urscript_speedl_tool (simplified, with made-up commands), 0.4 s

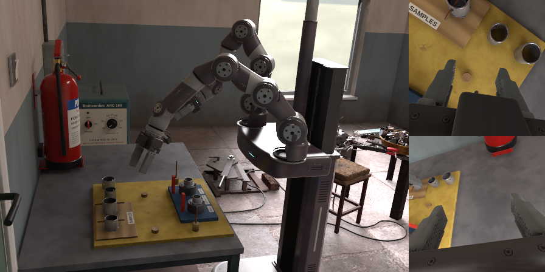R -105 528 1785, -75 52 -40, -36 17 92, 94. L -205 629 1447, -37 88 -29, -61 0 79, 62. Base. Camera 760, 2 33 95, 100 -5 0

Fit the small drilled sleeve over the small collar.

right: speedl(in_tool([0.000, 0.000, 0.000, 0.00, 0.00, 0.00]), a=5)
right: rq_move(0)
left: speedl(in_tool([0.085, 0.081, 0.142, 0.03, 0.04, -0.02]), a=5)
left: rq_move(87)
set_base([0.000, 0.000, 0.000])
